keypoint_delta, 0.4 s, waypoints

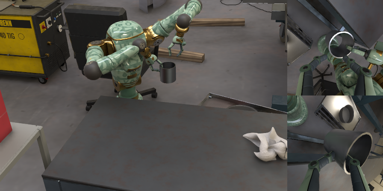R 18 896 1707, 53 85 7, 84 -53 12, 0, tips 0 -3 95, 0 4 97. L 91 825 1724, -30 95 -9, -90 -31 -30, 28, tips 0 19 96, 0 -19 96. Camera 1898, -4 52 85, 100 7 0

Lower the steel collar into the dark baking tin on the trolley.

R499499499501500501501500501t500523483i500464453 L501573492496500505505502508t500500500i500500500
